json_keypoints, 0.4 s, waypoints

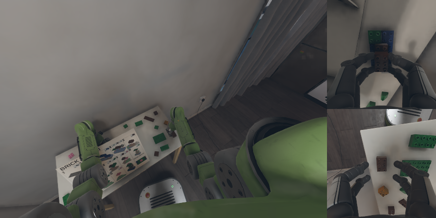R 460 -218 67, 0 0 -100, -18 98 0, 57, tips 19 -36 147, 18 36 147, -18 36 147, -18 -36 147. L 519 319 64, 1 1 -100, 83 56 2, 24, tips 18 20 146, 18 -21 145, -18 -20 145, -18 21 145. Base. Camera 98 -24 908, 57 -17 -80, -29 -96 0
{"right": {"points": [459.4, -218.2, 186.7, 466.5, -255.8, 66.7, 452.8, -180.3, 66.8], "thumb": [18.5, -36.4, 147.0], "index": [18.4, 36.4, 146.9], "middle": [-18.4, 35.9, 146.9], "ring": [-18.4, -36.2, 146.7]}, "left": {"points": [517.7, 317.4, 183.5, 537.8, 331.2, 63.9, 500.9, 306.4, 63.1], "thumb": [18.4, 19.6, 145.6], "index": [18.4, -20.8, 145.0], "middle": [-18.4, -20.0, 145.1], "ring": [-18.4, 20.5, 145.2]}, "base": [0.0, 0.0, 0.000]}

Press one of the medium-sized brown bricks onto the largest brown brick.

{"right": {"points": [462.8, -216.3, 185.7, 469.5, -254.3, 65.8, 455.8, -178.5, 65.7], "thumb": [18.5, -36.4, 147.1], "index": [18.4, 36.5, 146.5], "middle": [-18.4, 35.4, 147.0], "ring": [-18.4, -36.5, 146.7]}, "left": {"points": [520.7, 319.2, 181.3, 534.7, 329.0, 61.6, 509.9, 312.4, 61.0], "thumb": [18.4, -9.7, 131.0], "index": [18.4, 19.1, 123.1], "middle": [-18.4, 20.1, 122.6], "ring": [-18.4, -18.3, 123.7]}, "base": [-0.2, -0.1, 0.000]}
